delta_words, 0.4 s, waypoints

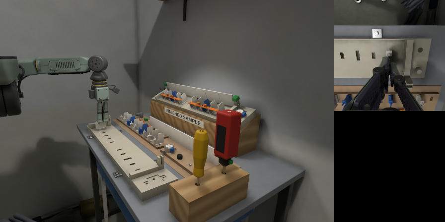R -293 271 869, 0 100 0, -55 0 84, 1. Base. Camera 339, 0 26 97, 100 -1 0

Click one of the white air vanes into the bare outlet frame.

R down 17 tipaway 0 close 1 B500500500
